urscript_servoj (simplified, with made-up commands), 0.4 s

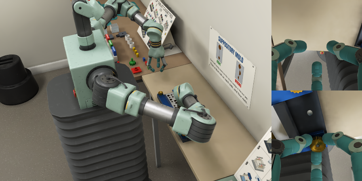R joints 74 42 -101 124 -141 95 12, 374 -173 47, 0 0 -100, -71 -70 0, 20, tips 0 -16 146, 16 9 146, -16 9 146. L joints 99 58 -119 121 -120 82 -17, 407 293 114, 0 0 -100, 55 -83 0, 37, tips 0 26 147, 23 -13 146, -23 -13 147. Torso joints 455. Base. Camera -49 -1193 1164, 16 78 -61, 96 -28 -10
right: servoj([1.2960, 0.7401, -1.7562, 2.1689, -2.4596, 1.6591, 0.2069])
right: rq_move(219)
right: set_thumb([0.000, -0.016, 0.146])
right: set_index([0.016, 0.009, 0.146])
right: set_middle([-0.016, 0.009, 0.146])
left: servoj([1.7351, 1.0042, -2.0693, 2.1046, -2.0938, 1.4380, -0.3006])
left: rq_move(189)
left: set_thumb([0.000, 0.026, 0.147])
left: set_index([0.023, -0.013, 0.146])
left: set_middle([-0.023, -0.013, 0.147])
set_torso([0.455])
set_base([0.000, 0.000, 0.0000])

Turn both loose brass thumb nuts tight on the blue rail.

right: servoj([1.2214, 0.7470, -1.6592, 2.1657, -2.5094, 1.7453, 0.5819])
right: rq_move(249)
right: set_thumb([0.000, 0.005, 0.134])
right: set_index([-0.013, -0.006, 0.126])
right: set_middle([0.012, -0.006, 0.127])
left: servoj([1.7355, 1.0034, -2.0696, 2.1048, -2.0936, 1.4383, -0.3013])
set_base([0.000, 0.000, 0.0003])
